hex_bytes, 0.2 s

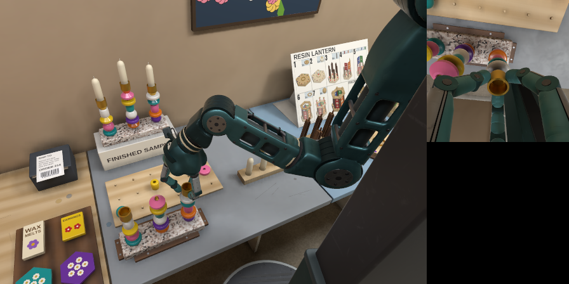R -50 560 431, 0 100 0, 100 0 4, 26, tips 0 -21 152, 18 11 153, -19 11 153. Base. Camera 730, 2 68 73, 100 -3 0

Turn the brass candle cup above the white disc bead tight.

8018007FD7EA8005C7D068007D880B82180D8077DE814808800800800
